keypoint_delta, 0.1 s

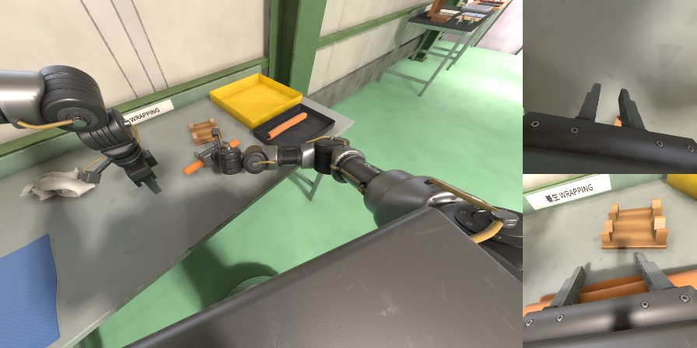R -225 498 523, -61 40 68, 74 -1 67, 79. L -326 437 300, 0 100 0, -67 0 75, 29. Base. Head -22 52. Camera 523, 0 79 62, 100 0 0

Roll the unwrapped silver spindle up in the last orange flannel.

R494507507500500500500501500 L500500501500501500500501500 B500500500
